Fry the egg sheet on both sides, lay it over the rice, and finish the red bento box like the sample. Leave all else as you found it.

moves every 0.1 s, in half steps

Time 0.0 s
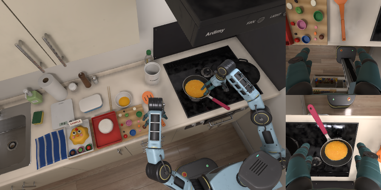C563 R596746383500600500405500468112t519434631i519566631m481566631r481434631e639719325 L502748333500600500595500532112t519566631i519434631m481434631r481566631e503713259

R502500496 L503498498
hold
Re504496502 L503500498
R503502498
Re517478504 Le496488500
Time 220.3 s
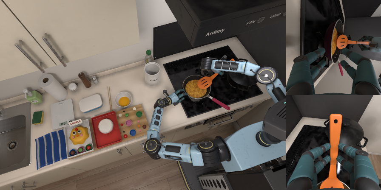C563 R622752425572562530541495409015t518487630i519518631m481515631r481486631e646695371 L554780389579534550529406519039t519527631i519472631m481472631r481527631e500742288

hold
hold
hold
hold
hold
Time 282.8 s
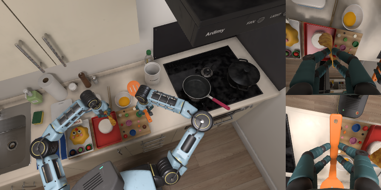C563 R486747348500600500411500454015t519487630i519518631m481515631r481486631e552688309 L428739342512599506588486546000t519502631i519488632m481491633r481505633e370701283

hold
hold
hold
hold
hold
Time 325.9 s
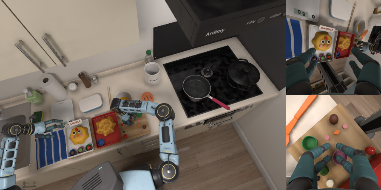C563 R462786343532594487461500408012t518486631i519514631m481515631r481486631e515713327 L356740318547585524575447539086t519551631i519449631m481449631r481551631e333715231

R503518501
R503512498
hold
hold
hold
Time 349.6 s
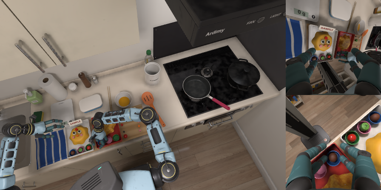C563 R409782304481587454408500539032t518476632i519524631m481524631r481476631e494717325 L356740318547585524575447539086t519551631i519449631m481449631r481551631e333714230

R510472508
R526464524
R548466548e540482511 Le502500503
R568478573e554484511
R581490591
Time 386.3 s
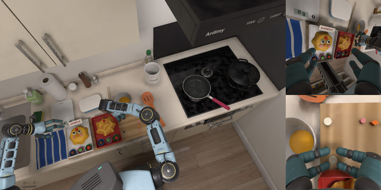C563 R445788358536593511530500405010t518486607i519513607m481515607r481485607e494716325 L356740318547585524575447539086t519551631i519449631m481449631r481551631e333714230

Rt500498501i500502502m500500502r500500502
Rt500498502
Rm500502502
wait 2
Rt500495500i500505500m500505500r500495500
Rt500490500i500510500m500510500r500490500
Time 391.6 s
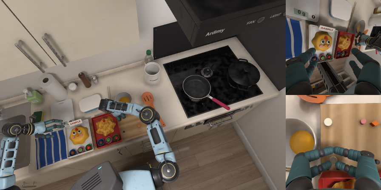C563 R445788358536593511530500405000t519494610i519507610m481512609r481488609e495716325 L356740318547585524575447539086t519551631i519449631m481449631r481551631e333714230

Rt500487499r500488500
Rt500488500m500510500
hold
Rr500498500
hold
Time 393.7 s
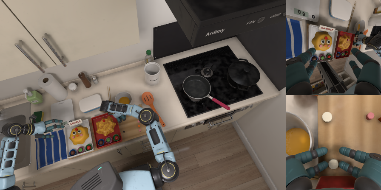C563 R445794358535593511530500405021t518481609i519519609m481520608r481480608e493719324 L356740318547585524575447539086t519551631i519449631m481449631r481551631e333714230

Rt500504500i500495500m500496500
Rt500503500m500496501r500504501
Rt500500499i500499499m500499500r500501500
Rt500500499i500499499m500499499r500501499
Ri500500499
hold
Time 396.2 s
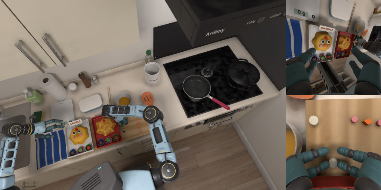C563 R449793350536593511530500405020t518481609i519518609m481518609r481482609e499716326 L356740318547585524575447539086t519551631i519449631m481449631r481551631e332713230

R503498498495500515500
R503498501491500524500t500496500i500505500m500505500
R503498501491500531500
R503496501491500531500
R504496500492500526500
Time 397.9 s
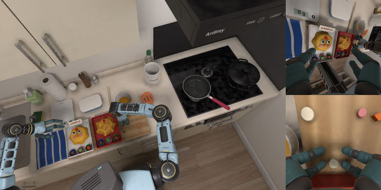C563 R448796350514599504530500405033t518475610i519524609m481524609r481476609e511718327 L356740318547585524575447539086t519551631i519449631m481449631r481551631e332713230

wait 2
R502504499
Rm500501501
hold
R503504498500500500500t500505500i500495500m500495501r500505501
Rt500510500
Rt500505500i500495500
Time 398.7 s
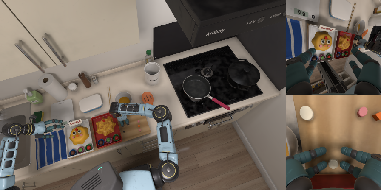C563 R448796350513599504530500405025t518480610i519521609m481521609r481479609e511719327 L356740318547585524575447539086t519551631i519449631m481449631r481551631e332713230

Rt500505499i500495499m500495500r500505500
Ri500495500m500495501r500505501
Rt500501499i500499499m500499500r500501500
Rt500502498i500498498m500498498r500502498
Ri500498498m500498498r500503498
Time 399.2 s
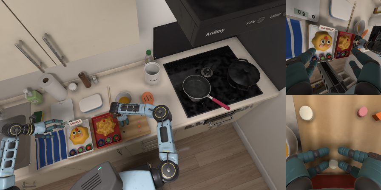C563 R448796350513599504530500405016t518485608i519517608m481518608r481482608e511719327 L356740318547585524575447539086t519551631i519449631m481449631r481551631e332713230

R502502499t500503499i500497498m500496498r500504498
Ri500498499
Rt500501500
Rm500497499r500503499
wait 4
R503500498
R503494498
R503486498
R502468499
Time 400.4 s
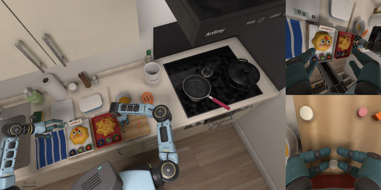C563 R448796350513599504530500405010t518488607i519514607m481517608r481483608e512718327 L356740318547585524575447539086t519551631i519449631m481449631r481551631e332713230

R503456498
R503462498
hold
R502492499
R502498499
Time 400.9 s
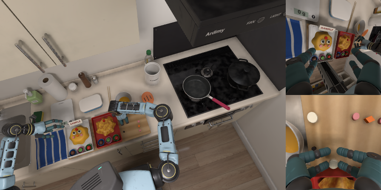C563 R448789350513599504530500405010t518488607i519514607m481517608r481483608e513716327 L356740318547585524575447539086t519551631i519449631m481449631r481551631e332713230

hold
hold
R503488498
R503476498
R502466499e500480500 Le502500503
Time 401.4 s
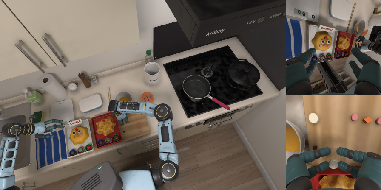C563 R448787350513599504530500405010t518488607i519514607m481517608r481483608e513715327 L356740318547585524575447539086t519551631i519449631m481449631r481551631e332713230

R502466499
R502476499
hold
hold
hold
R489494493500504500500
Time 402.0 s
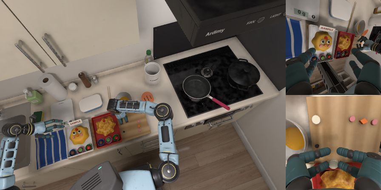C563 R448783350513599504530500405010t518488607i519514607m481517608r481483608e513712327 L356740318547585524575447539086t519551631i519449631m481449631r481551631e332713230

R472488484500506500500
R443488472500512500500
R420492462500516500500
R406498457500520500500
R406502457501520502500e409508481 Le502500503
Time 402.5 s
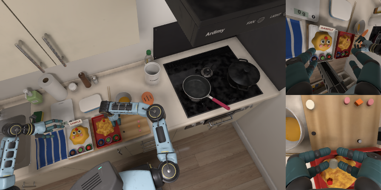C563 R435782345514599503521500402010t518488607i519514607m481517608r481483608e501713326 L356740318547585524575447539086t519551631i519449631m481449631r481551631e332713230

R426510463501516502500
R451516474501512502500
R476518484
R491514494
R499508498
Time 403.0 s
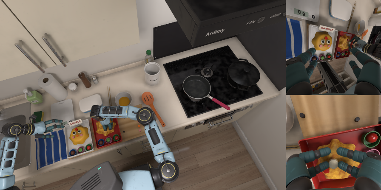C563 R424785340514599502512500401010t518488607i519514607m481517608r481483608e490715323 L356740318547585524575447539086t519551631i519449631m481449631r481551631e333713230

hold
hold
hold
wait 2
Rt500497501i500502501m500499500r500501500
Rt500492502i500506502m500503501r500497501
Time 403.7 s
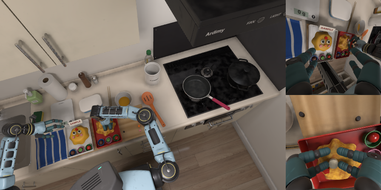C563 R424785340514599502513500401013t518486608i519515607m481518608r481482608e490716323 L356740318547585524575447539086t519551631i519449631m481449631r481551631e332713230

Rt500490502i500509502m500506501r500494501
Rt500492501m500506501r500494501
Ri500505501m500504500r500496500
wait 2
R503498498
R503490498
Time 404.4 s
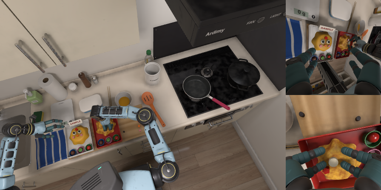C563 R424785340514599502513500401031t518476609i519523609m481524609r481476609e490716323 L356740318547585524575447539086t519551631i519449631m481449631r481551631e332713230

R507482496
R531476486500496500500
R560478472500490500500
R589486462500484500500
R605494452500482500500e602480517
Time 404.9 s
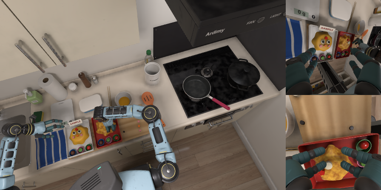C563 R432782336514599503517501402031t518476609i519524609m481524609r481476609e500713326 L356740318547585524575447539086t519551631i519449631m481449631r481551631e332713230

R610502449497482499500e605482511
R606510451497482499500
R584530460499486498500
R556548473499490498500
R531556486
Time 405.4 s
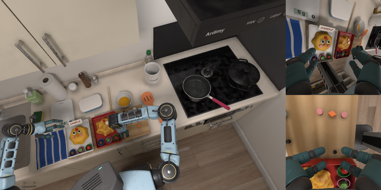C563 R451786327513599505529501404031t518476609i519524609m481524609r481476609e518712327 L356740318547585524575447539086t519551631i519449631m481449631r481551631e333713230

R515550493
R507532496
hold
hold
hold
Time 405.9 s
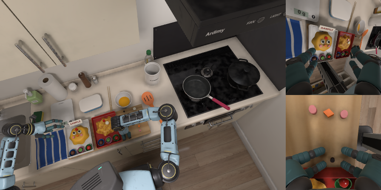C563 R453792326513599504530500405031t518476609i519524609m481524609r481476609e519715327 L356740318547585524575447539086t519551631i519449631m481449631r481551631e333713230

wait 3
Rt500505500i500495500m500495500r500505500
hold
Rt500501499i500498499m500498499r500502499
Rt500503498i500495498m500496498r500504498
R503504501t500501500i500499500m500499500r500501500
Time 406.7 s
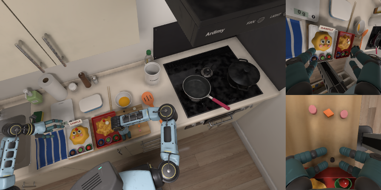C563 R453792326513599504530500405023t518480608i519519608m481520608r481481608e519715327 L356740318547585524575447539086t519551631i519449631m481449631r481551631e332713230

R502510503t500503500i500496499m500496499r500504499
R502516503t500504499i500495498m500495498r500505498
R501520502t500499501i500501501m500501501r500499501
R503518501t500498501
R503512498m500503502
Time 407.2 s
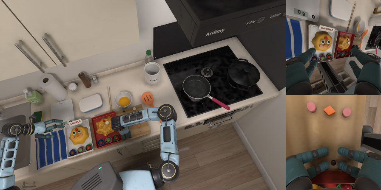C563 R453796327513599504530500405019t518482609i519517608m481517608r481483608e518717327 L356740318547585524575447539086t519551631i519449631m481449631r481551631e332713230

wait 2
Rr500499501
hold
Rm500502502
Rr500499502
hold
Rm500503502r500498502
hold
Rm500503502r500498502
hold
Rm500503503
R502500499
R502496499r500497502
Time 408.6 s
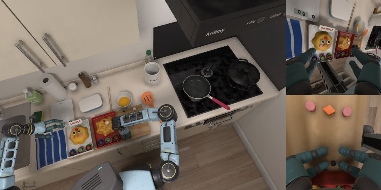C563 R453796327513599504530500405021t518481609i519518609m481518609r481482609e518717327 L356740318547585524575447539086t519551631i519449631m481449631r481551631e333713230

R502494499r500497502
R501494497m500503502r500498502
R501498497r500501500
R501506497m500500499r500502499
R502508499m500498498
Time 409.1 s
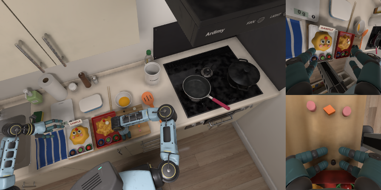C563 R452795327513599504530500405021t518481609i519518609m481520610r481481610e518717327 L356740318547585524575447539086t519551631i519449631m481449631r481551631e332713230

Rr500501499
hold
R503504498m500499500
Rm500499500
hold
Rt500505500i500495500m500495500r500505500
hold
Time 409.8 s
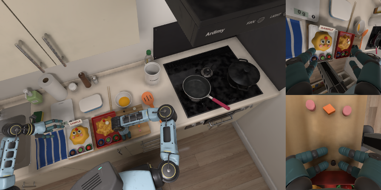C563 R452796327513599504530500405021t518481609i519518609m481518608r481482609e518717327 L356740318547585524575447539086t519551631i519449631m481449631r481551631e333713230

Rt500505500i500495500m500496501
Rt500505500i500495500m500496501r500504501
Rt500505500i500495500m500496501r500504501
Rt500505500i500495500m500496501r500504501
Rt500505500i500495500m500501501r500499501
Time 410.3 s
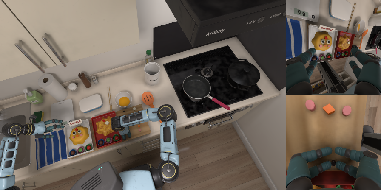C563 R452796327513599504530500405003t518491609i519510609m481512609r481488609e518717327 L356740318547585524575447539086t519551631i519449631m481449631r481551631e333713230

Rt500505500i500495500
Rt500500499i500500499m500499500r500501500
Rt500500498i500498497m500496498r500504498
Rt500500499i500499498m500497499r500503499
Rt500501499i500497498m500496498r500504498
R502498499
R502492499i500499500m500498500r500502500
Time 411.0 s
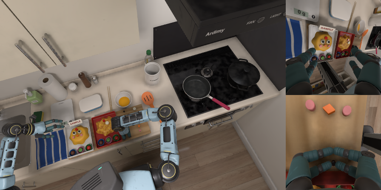C563 R452796327513599504530500405000t518493608i519506608m481512608r481489608e518717327 L356740318547585524575447539086t519551631i519449631m481449631r481551631e333713230

R502478499m500498499r500502499
R503460498m500498499
R503458498e504476500 Le500500504
R502470499
hold
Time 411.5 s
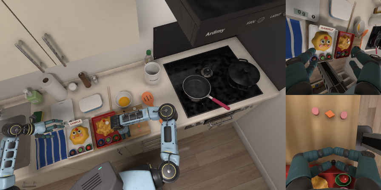C563 R452789327513599504530500405000t518493608i519507608m481512609r481488609e519714327 L356740318547585524575447539086t519551631i519449631m481449631r481551631e332713230

hold
hold
hold
R503478498
R496458500500506500500
R463448513500528500500
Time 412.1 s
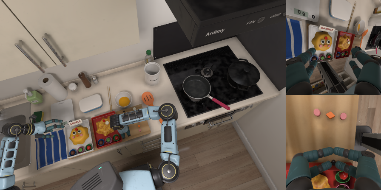C563 R452786327513599504529500404000t518493608i519507608m481512609r481488609e519712327 L356740318547585524575447539086t519551631i519449631m481449631r481551631e332713230

R423456528500556500500
R390472539500578500500
R376488543500586500500e374510486
R386504537501580502500
R410514529501564502500
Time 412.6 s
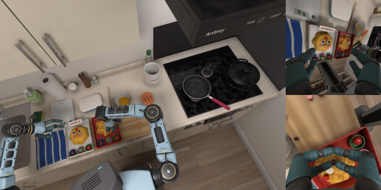C563 R431781335515599496478499402000t518493608i519507608m481512609r481488609e498713326 L355740318547585524575447539086t519551631i519449631m481449631r481551631e332713230

R448518518502540503500
R479518508
R497512502
hold
hold
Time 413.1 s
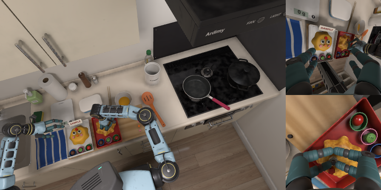C563 R424784337513599494462500408000t518493608i519507608m481512609r481488609e491716324 L356740318547585524575447539086t519551631i519449631m481449631r481551631e332713230

hold
hold
hold
Rt500499500i500500499r500502499
Rt500497500i500503500m500500499r500500499
Rt500491501i500509501m500505500r500495500
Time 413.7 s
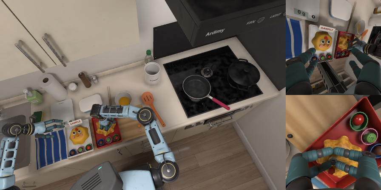C563 R424784337513599495462500408000t518492608i519508608m481512609r481488609e491716324 L356740318547585524575447539086t519551631i519449631m481449631r481551631e333713230

Rt500488501i500513501m500508500r500491500
Rt500490501m500508501
Rm500505500
Ri500503500
Rm500501500
R502498499
R502488499
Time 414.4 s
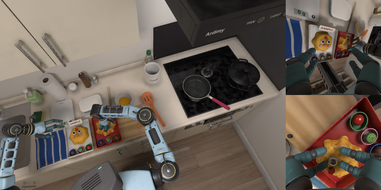C563 R424784337513599495462500408025t518479609i519521609m481521609r481479609e491716324 L356740318547585524575447539086t519551631i519449631m481449631r481551631e332713230

R510480496500502500500
R540476489500510500500
R575480480500520500500
R606486475500528500500e605482522
R624492469500534500500e620480516
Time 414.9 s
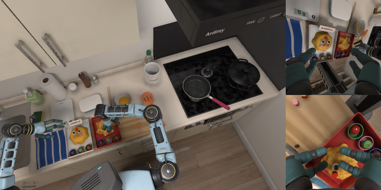C563 R433780335512599494453500412025t518479609i519521609m481521609r481479609e502713327 L356740318547585524575447539086t519551631i519449631m481449631r481551631e332713230

R632496466499536498500
R631500464497536499500
R631498464497534499500
R631500464497534499500
R630506467498534497500e622498465
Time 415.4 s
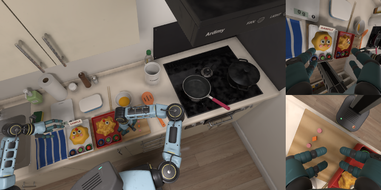C563 R461780328509599492432500426025t518479609i519521609m481521609r481479609e531711325 L356740318547585524575447539086t519551631i519449631m481449631r481551631e333714230

R621514468498532497500
R593536476499526498500
R560558482499516498500
R530564491499508498500
R511554495
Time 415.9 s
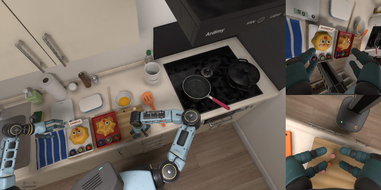C563 R479788323508599489421500439025t518479609i519521609m481521609r481479609e547714319 L356740318547585524575447539086t519551631i519449631m481449631r481551631e333713230

R505534497
hold
hold
hold
hold
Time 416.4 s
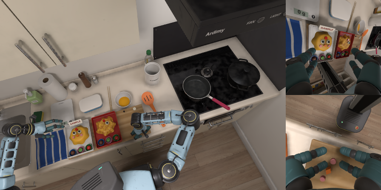C563 R479793323509599489421500439025t518479609i519521609m481521609r481479609e547716319 L356740318547585524575447539086t519551631i519449631m481449631r481551631e332713230

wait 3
R499506503
R498512504
R499520503
R501520502
R502516499
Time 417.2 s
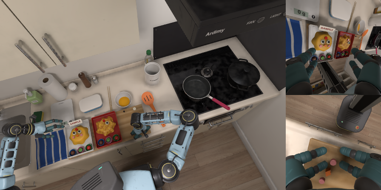C563 R479795323509599489421500439025t518479609i519521609m481521609r481479609e546717319 L356740318547585524575447539086t519551631i519449631m481449631r481551631e333713230

hold
hold
Rr500500501
hold
Rt500505500i500495500m500496501r500504501
hold
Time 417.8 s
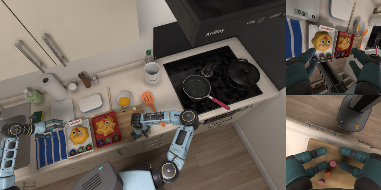C563 R479796323508599490421500439025t518480609i519521609m481520608r481479608e546717319 L356740318547585524575447539086t519551631i519449631m481449631r481551631e333713230

Rt500505500i500495500m500496501r500504501
Rt500505500i500495500m500496501r500504501
Rt500505500i500495500m500496501r500504501
Rt500505500i500495500m500496501r500504501
Rt500505500i500495500m500501501r500499501
